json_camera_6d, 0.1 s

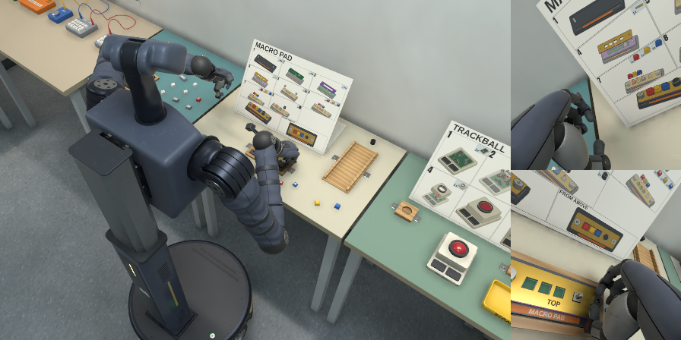R 104 -28 1574, 1 62 78, 80 -47 37, 6, tips 17 31 106, 18 62 108, 6 44 66, -10 40 58, -22 40 53. L -121 -302 1673, 1 62 79, -47 70 -54, 17, tips 17 -24 106, 17 -70 108, 6 -43 74, -10 -40 66, -21 -39 59. Base. Camera 1236, -1 -62 -78
{"right": {"position": [0.104, -0.028, 1.574], "rotation": [-0.599, -0.623, 0.502, 0.800, -0.474, 0.367], "gripper": 0.006, "thumb": [0.017, 0.031, 0.106], "index": [0.018, 0.062, 0.108], "middle": [0.006, 0.044, 0.066], "ring": [-0.010, 0.040, 0.058], "little": [-0.022, 0.040, 0.053]}, "left": {"position": [-0.121, -0.302, 1.673], "rotation": [0.883, 0.363, -0.298, -0.469, 0.697, -0.542], "gripper": 0.017, "thumb": [0.017, -0.024, 0.106], "index": [0.017, -0.070, 0.108], "middle": [0.006, -0.043, 0.074], "ring": [-0.010, -0.040, 0.066], "little": [-0.021, -0.039, 0.059]}, "base": [0.000, 0.000, 0.000]}

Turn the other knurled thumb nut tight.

{"right": {"position": [0.106, -0.029, 1.575], "rotation": [-0.910, -0.320, 0.263, 0.414, -0.713, 0.565], "gripper": 0.009, "thumb": [0.017, 0.030, 0.107], "index": [0.018, 0.063, 0.108], "middle": [0.006, 0.044, 0.066], "ring": [-0.010, 0.041, 0.058], "little": [-0.021, 0.040, 0.053]}, "left": {"position": [-0.120, -0.301, 1.673], "rotation": [0.883, 0.364, -0.297, -0.469, 0.697, -0.542], "gripper": 0.017, "thumb": [0.018, -0.024, 0.106], "index": [0.017, -0.070, 0.108], "middle": [0.006, -0.043, 0.074], "ring": [-0.010, -0.040, 0.066], "little": [-0.021, -0.039, 0.059]}, "base": [0.000, 0.000, 0.000]}
